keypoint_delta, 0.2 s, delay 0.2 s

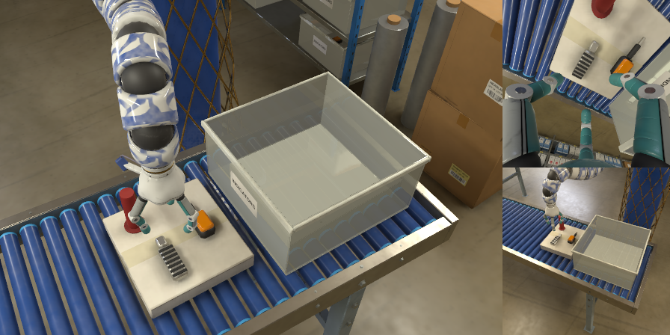R -160 805 608, 0 100 -1, 85 0 53, 78, tips 0 -47 147, 41 24 146, -40 23 146. Camera 1818, 1 73 68, 100 -1 0

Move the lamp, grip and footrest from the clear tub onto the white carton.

R500497500497501500504500505t500500500i500500500m500500500
